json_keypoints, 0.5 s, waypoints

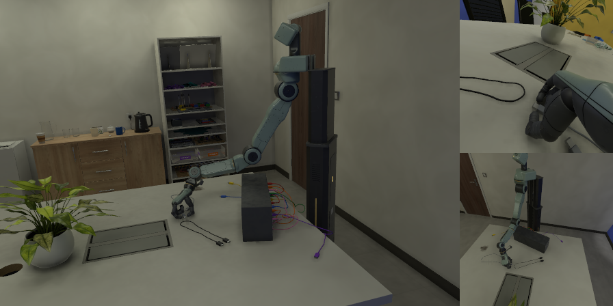R 527 437 748, -29 22 -93, 57 82 1, 16, tips 23 31 129, 23 80 131, 8 53 83, -14 50 74. Base. Camera -530 1866 1574, 45 -85 -26, -89 -45 -5
{"arm": {"points": [562.1, 410.9, 860.0, 516.4, 422.0, 748.1, 537.1, 451.6, 748.4], "thumb": [22.8, 31.1, 128.9], "index": [23.3, 79.5, 130.9], "middle": [8.0, 53.0, 82.5], "ring": [-14.0, 49.5, 73.8]}, "base": [0.0, 0.0, 0.000]}

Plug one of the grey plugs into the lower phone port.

{"arm": {"points": [562.0, 411.1, 867.4, 515.5, 421.0, 755.5, 537.8, 452.8, 755.8], "thumb": [21.7, 29.2, 128.3], "index": [22.8, 80.8, 131.0], "middle": [8.0, 52.0, 88.5], "ring": [-13.8, 48.1, 79.7]}, "base": [-0.1, 0.0, 0.000]}
